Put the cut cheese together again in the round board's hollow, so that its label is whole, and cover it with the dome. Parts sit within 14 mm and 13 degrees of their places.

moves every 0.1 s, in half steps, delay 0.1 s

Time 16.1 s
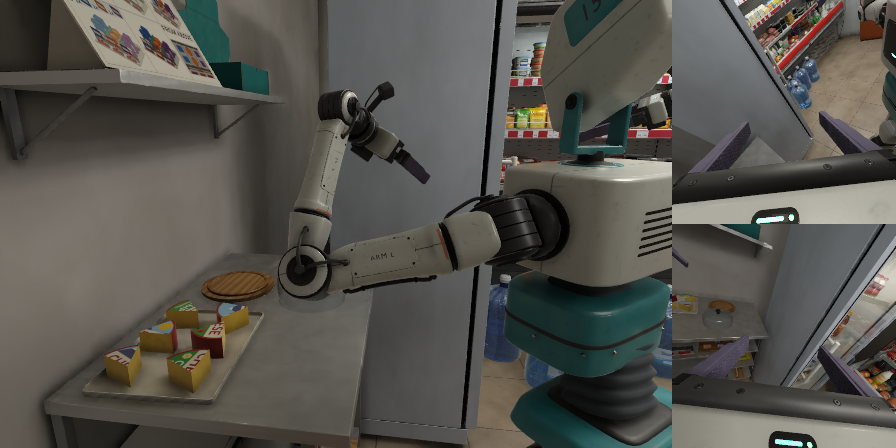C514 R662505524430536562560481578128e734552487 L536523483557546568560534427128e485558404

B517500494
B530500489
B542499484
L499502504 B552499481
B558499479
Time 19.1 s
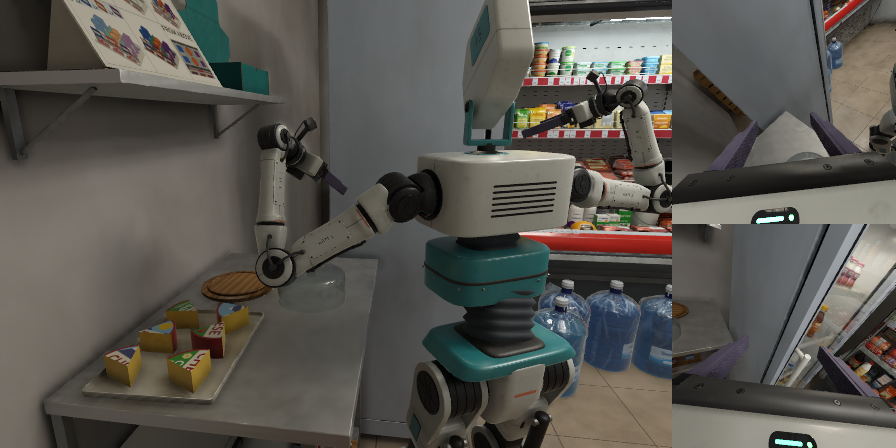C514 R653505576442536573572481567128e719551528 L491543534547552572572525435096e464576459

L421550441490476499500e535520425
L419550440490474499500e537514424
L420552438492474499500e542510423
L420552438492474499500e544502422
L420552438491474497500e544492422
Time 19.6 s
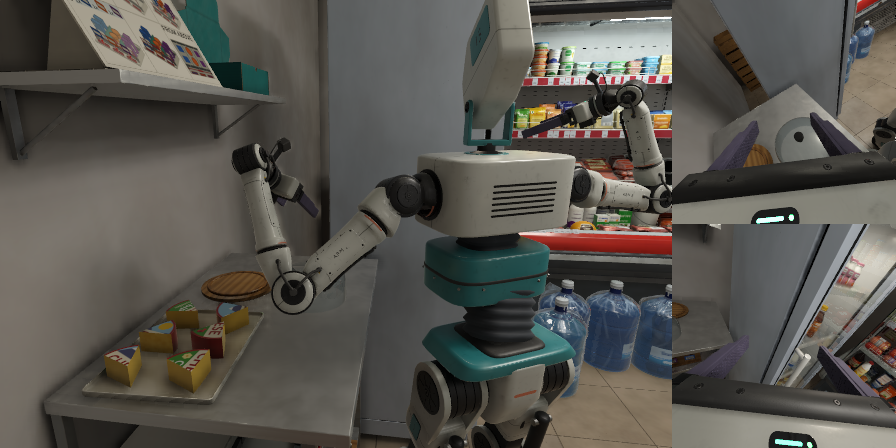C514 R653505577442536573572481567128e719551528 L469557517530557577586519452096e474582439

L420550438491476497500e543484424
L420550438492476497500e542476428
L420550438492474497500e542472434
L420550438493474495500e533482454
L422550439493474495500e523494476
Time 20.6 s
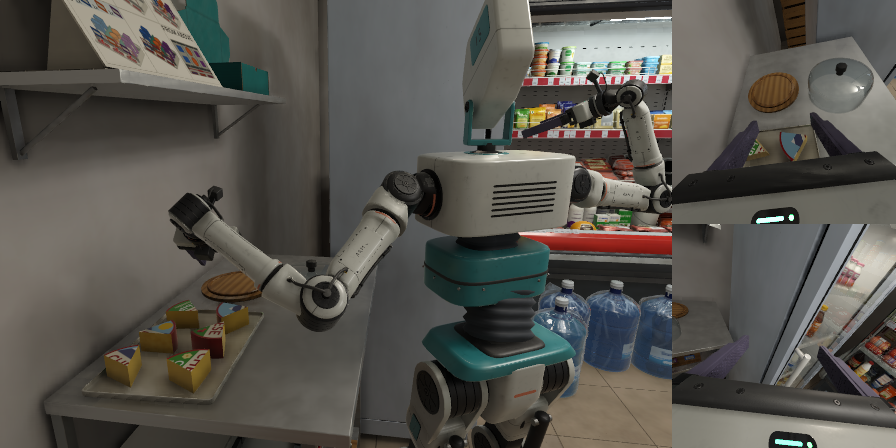C514 R653505576442536573572481567128e719551527 L427583485500565576600508494096e489577415

L422550439493474495500
L420550438493474495500e484496509
L422550437493474495500e480496514
L426546440495474496500
L429544443495476496500
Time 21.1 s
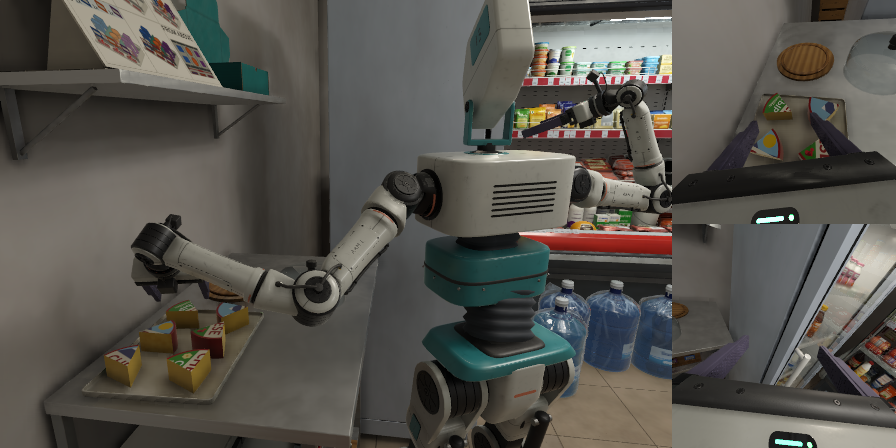C514 R653505577442536573572481567128e719551527 L404598466484570570598502520096e486575416

L440536454497480497500
L455528465497484497500
L474514483
L491504495497496501500
L498500499
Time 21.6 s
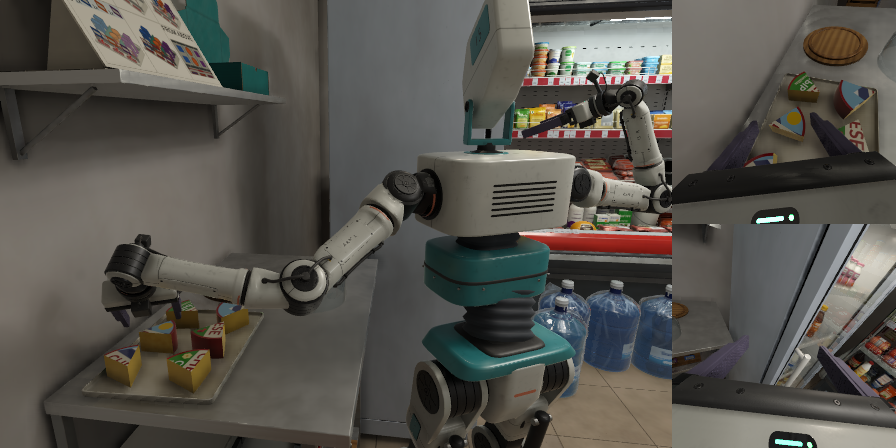C514 R653505576442536573572481567128e719551527 L392605456478572566595500532096e481571419

hold
hold
hold
hold
L499520516501500498496
L496540528501502498500
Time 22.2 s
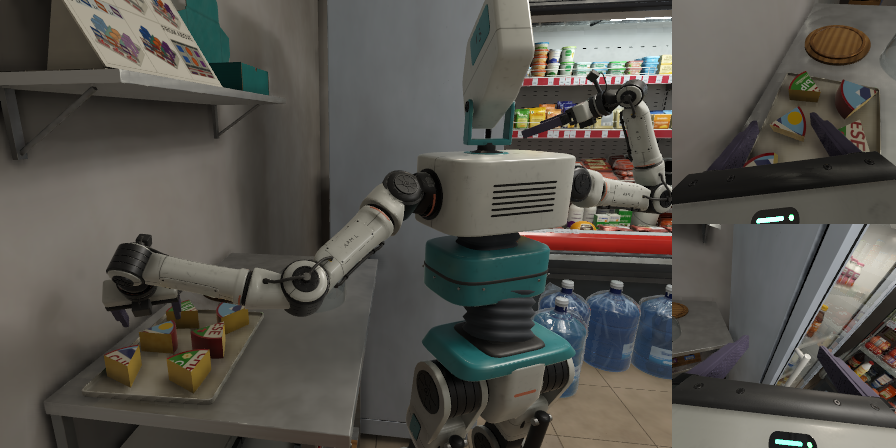C514 R653505576442536573572481567128e719551527 L392605456477572565594500533096e481571418

L497550527
L499552516
L499550508502500501496
L499540504
L499524502
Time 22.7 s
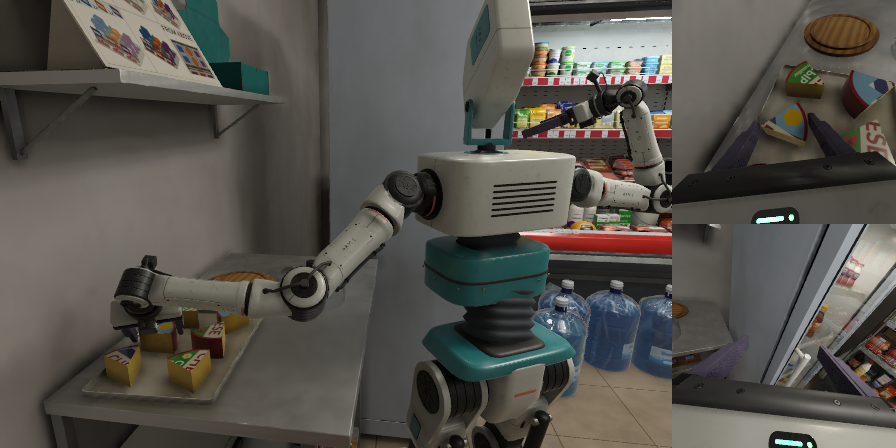C514 R653505577442536573572481567128e719551527 L391618462478572566595499532088e481575422

hold
hold
L500500500498500499496
hold
L500498500500500500496
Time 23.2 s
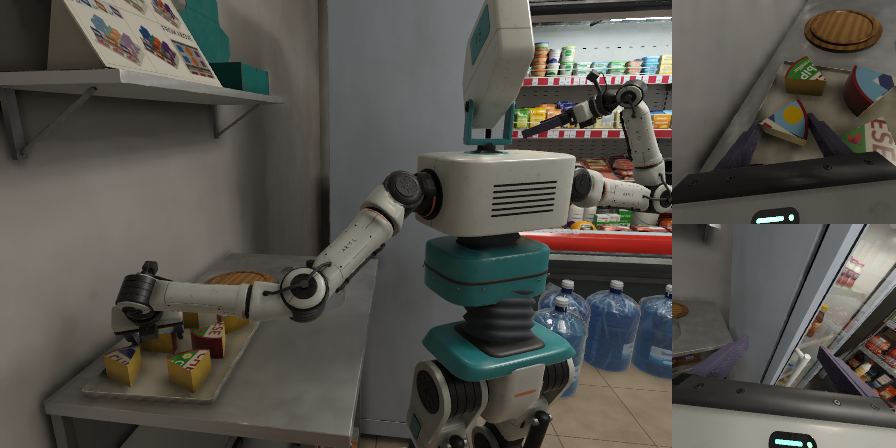C514 R653505577442536573572481567128e719551527 L391621462478572566595499532084e481576422

hold
L500500500500500500496
hold
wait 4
L501502498
hold
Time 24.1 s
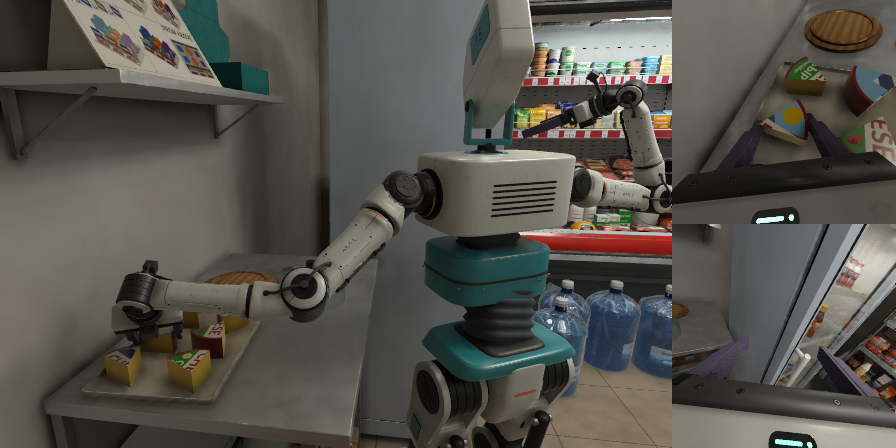C514 R653505577442536573572481567128e719551527 L391621462478572566595500532080e481576422

hold
hold
L500476500
L500448500e498490495
L498416506
L500404511502496501500
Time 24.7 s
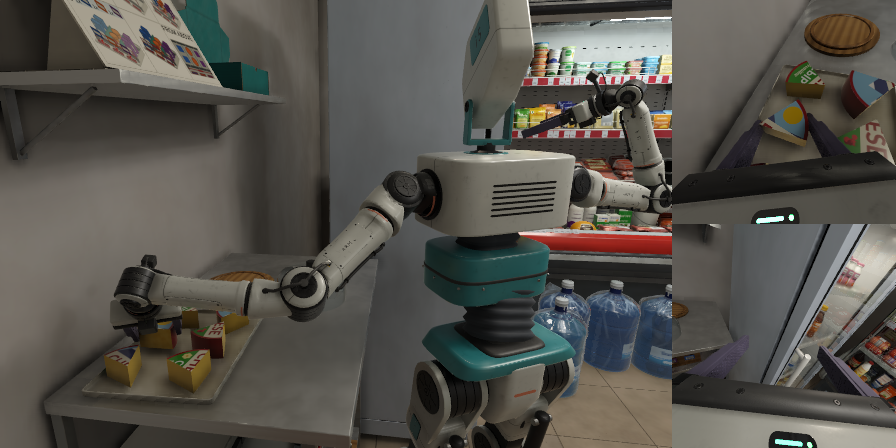C514 R653505576442536573572481567128e719551527 L391616461478572566595499533080e481575421

L503420533500482500500
L506452555500470500500
L507480566502466501500
L508496568502464501500
L508504568502464501500
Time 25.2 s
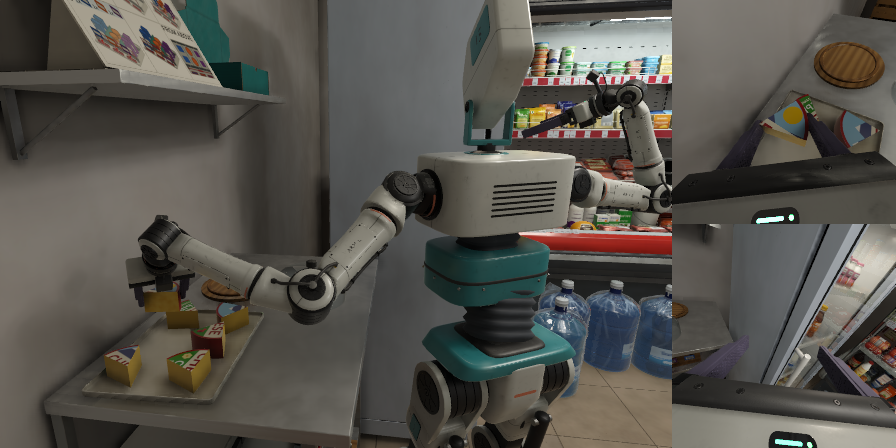C514 R653505577442536573572481566128e719551528 L392599470467573561588500547080e485576418

L508504568502464501500
L508504568503464499500e499518515
L510504567503464499500
L510504567503464499500
L511504565500464500500
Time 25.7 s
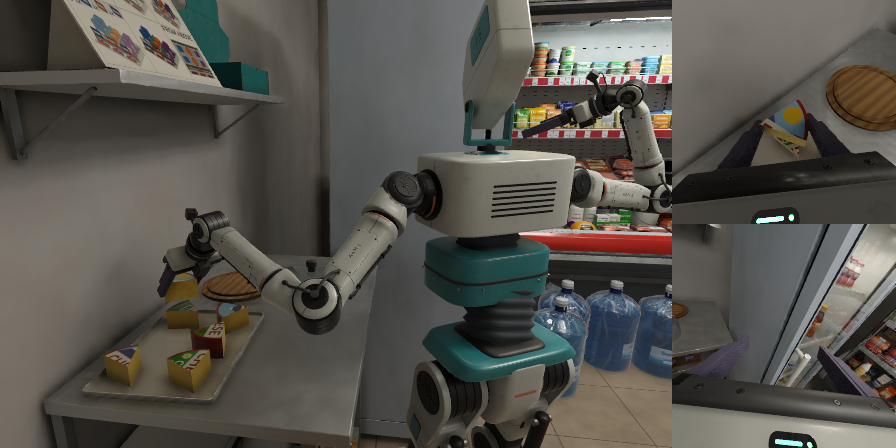C514 R653505577442536573572481567128e719551528 L394601491447572544564500577080e487581420

L509504565500464500500
L511504565503464499500
L511504565503464499500
L511504565500464500500
L511504565502464501500
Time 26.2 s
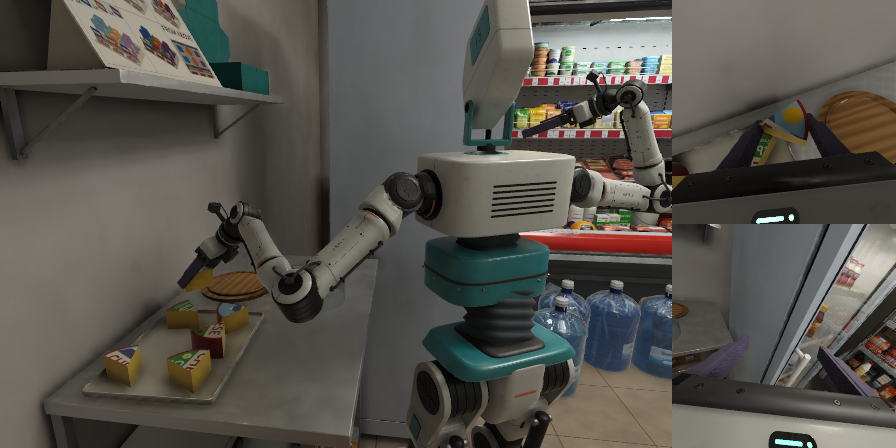C514 R653505576442536573572481567128e719551528 L398602509435572524534500594080e476579431

L514506564503466499500e440450570
L514506556503470499500e448452571
L511504546501472498500e462470572
L509506546501474498500e477494579
L510504550502472501500
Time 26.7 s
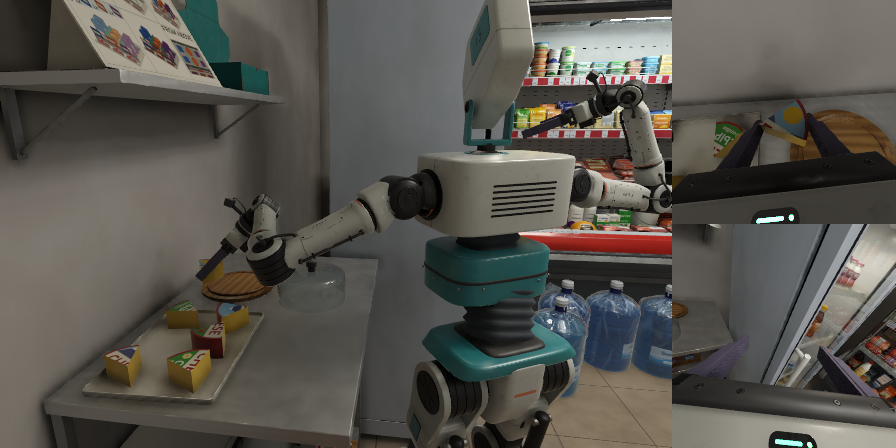C514 R653505577442536573572481566128e719551528 L401604524430572502503500600080e461568450

L512504555502472501500e504532603
L516504563502470501500e506516610
L517504565502466501500e505492614
L517502567502466501500e508476617
L517502567502466501500e515468615
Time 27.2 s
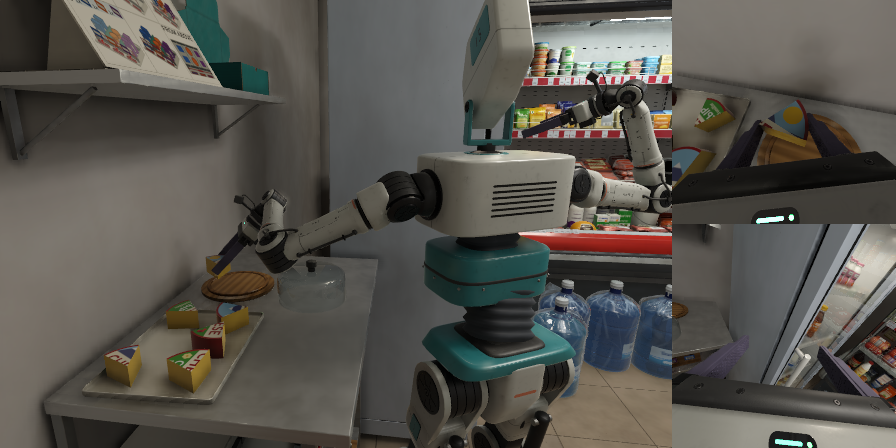C514 R653505576442536573572481566128e719551528 L404606539433572481473500596080e462572479

L517502567502466501500e527464617
L516502563500468500500e538460617
L513502553502474501500e539458600
L511502540502480501500e539462577
L505500521502488501500
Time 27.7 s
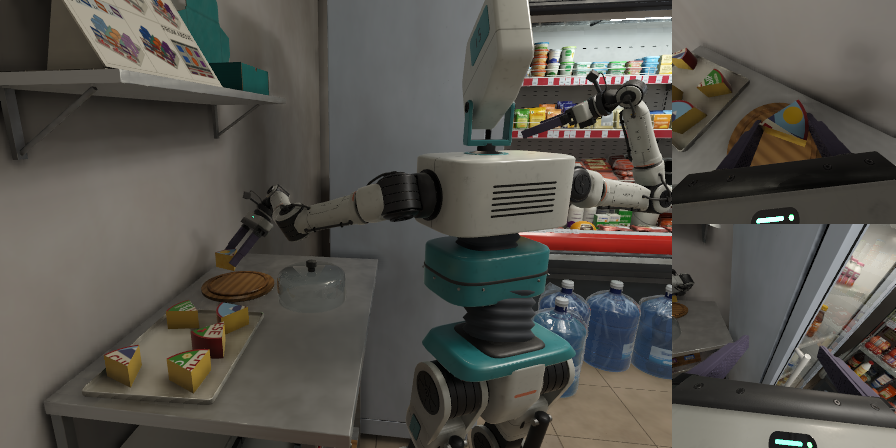C514 R653505577442536573572481566128e719551528 L409606556442572461445500583080e470561511

L502500507
hold
hold
hold
hold
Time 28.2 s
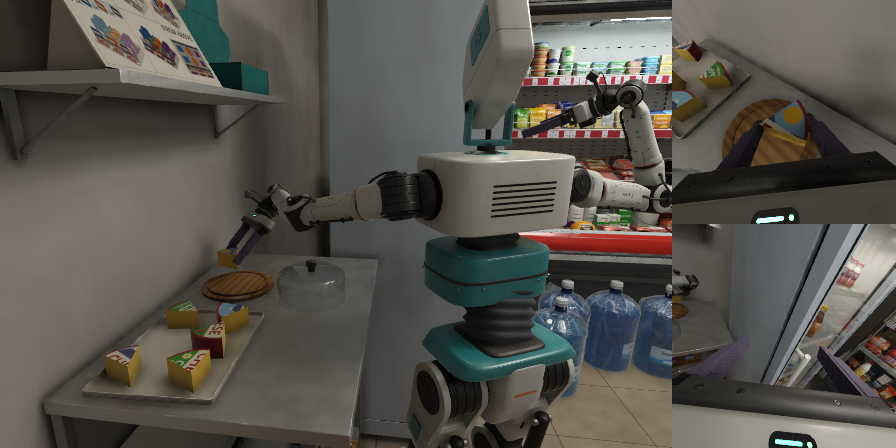C514 R653505577442536573572481567128e719551528 L409607559444572459440500580080e474558517

hold
L500498500
hold
L500496500
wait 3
L501514498
L499530496e499504497
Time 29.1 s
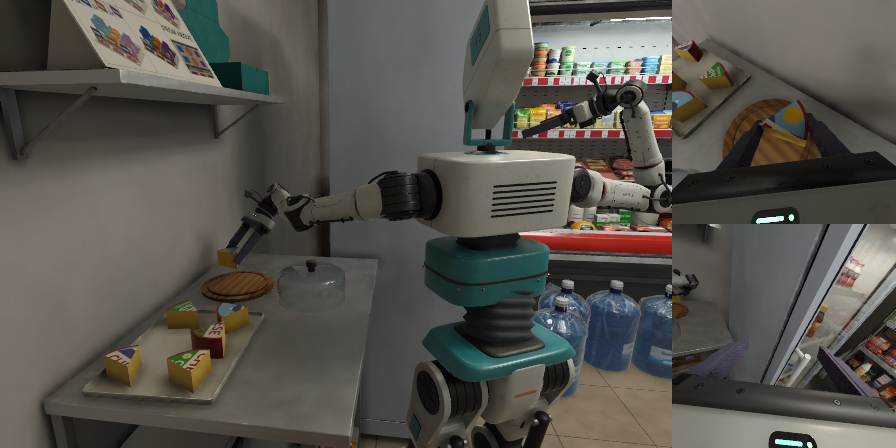C514 R653505577442536573572481567128e719551528 L409606559444572459440500580080e474558517

L499536496e497500497
L499532497e498500499
L499524497e500502500
L499518497e499502497
L501514496e497500497
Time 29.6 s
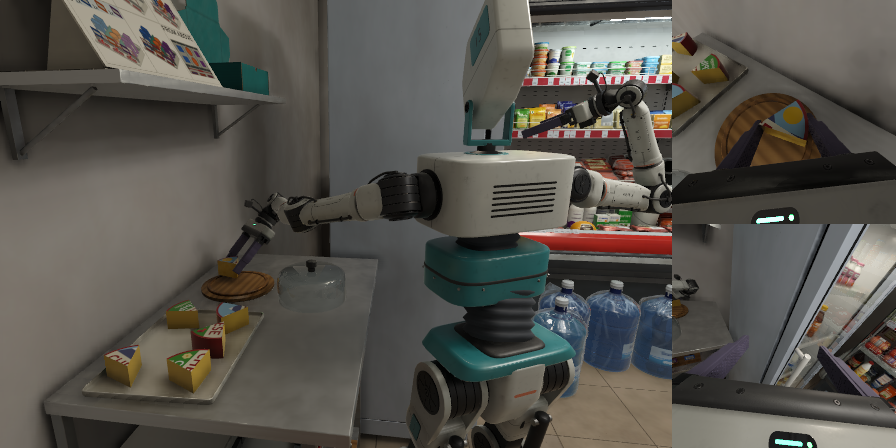C514 R653505577442536573572481567128e719551528 L409615558444572458440500580080e474559516

L501512498500500500510
L500506500500500500507
hold
hold
hold
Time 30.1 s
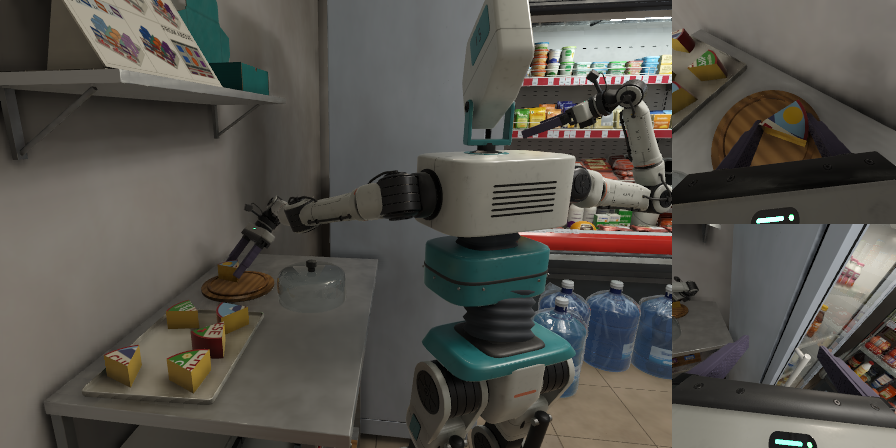C514 R653505577442536573572481567128e719551527 L409617557444572458440500580080e474559516

hold
hold
hold
L500480500
L500458500e484472490
L500442500e480458491
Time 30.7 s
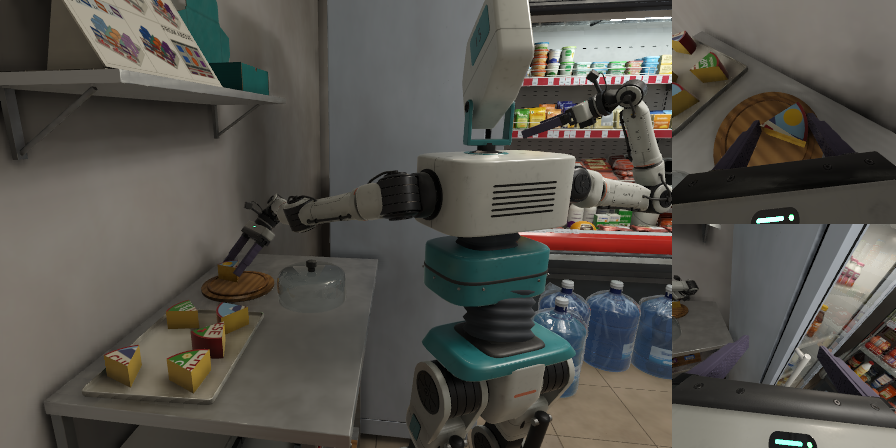C514 R653505577442536573572481567128e719551527 L409614558444572459440500580087e473559516

L501438498500502500500e477456486
L503450486500512500500e460462452
L503466467499522502510e445470421
L505484455497530501500e446480399
L507496449497534501500
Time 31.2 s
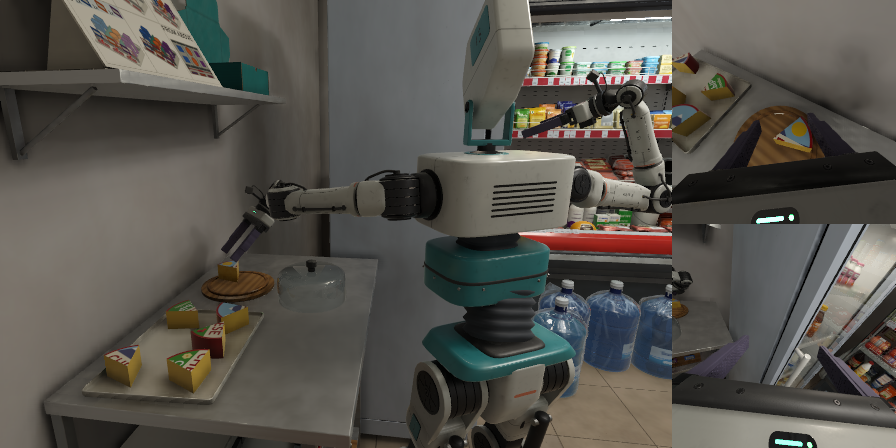C514 R653505577442536573572481567128e719551528 L410601553438571466450499587087e463548505

L510504448497538501500
L509506450499538502500
L509506450499538502500
L509504450497538501500
L510504448497538501500
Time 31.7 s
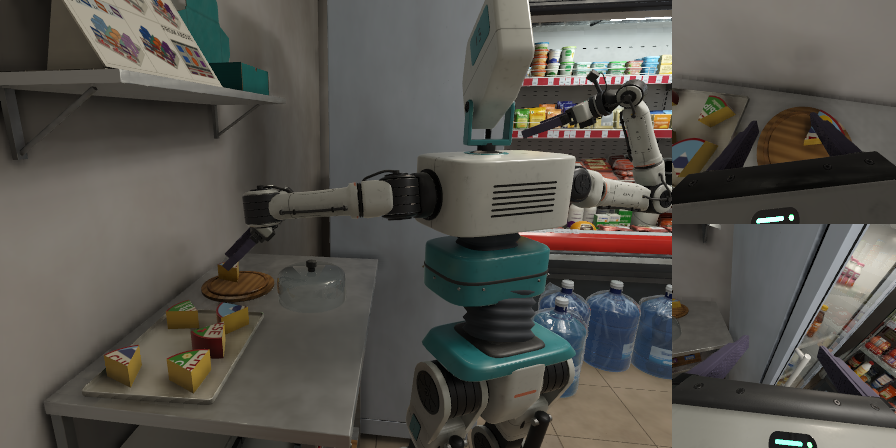C514 R653505577442536573572481567128e719551527 L412602541429569487481499598097e454545475

L511506449499538502500
L513504451501538503500
L513504451499538502500
L513504451499538502500
L513504451502538501500
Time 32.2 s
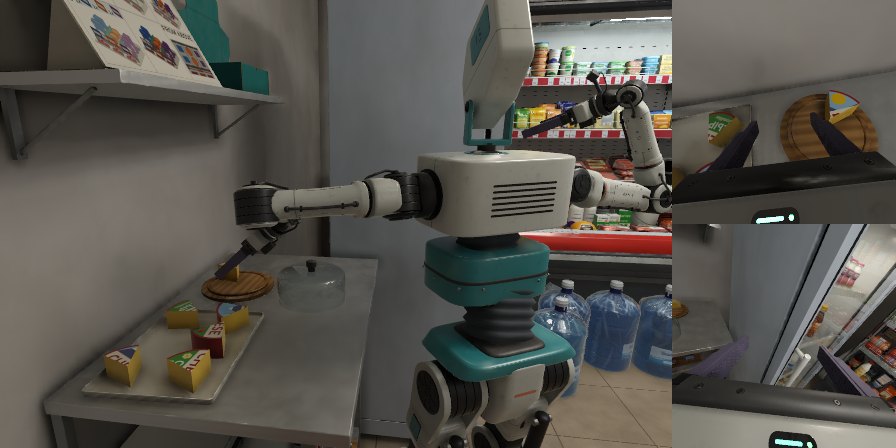C514 R653505577442536573572481567128e719551527 L415603525428567516521500598097e457539446

L513504450502538501500
L515506450499538502500e559464410
L517504451501538503500
L517504451502538501500
L518504449502540501500
